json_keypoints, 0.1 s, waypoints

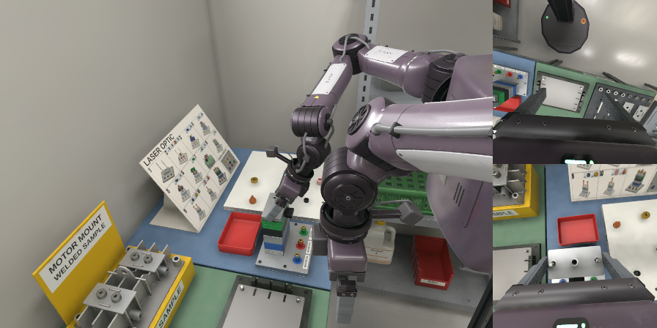R 454 -229 155, 49 -9 -87, -18 -98 0, 103. L 323 131 303, 0 0 -100, 0 100 0, 110. Base. Camera 387 491 782, 15 -82 -56, -99 -12 -9
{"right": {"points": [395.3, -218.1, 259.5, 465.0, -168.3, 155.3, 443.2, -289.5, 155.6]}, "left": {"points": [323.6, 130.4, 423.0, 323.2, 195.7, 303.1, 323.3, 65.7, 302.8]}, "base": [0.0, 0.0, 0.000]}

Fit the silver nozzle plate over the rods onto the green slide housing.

{"right": {"points": [395.5, -218.7, 256.7, 463.6, -172.8, 152.5, 444.5, -284.4, 152.5]}, "left": {"points": [323.3, 130.5, 422.9, 323.1, 195.8, 303.1, 323.2, 65.8, 302.8]}, "base": [-0.1, 0.1, 0.000]}
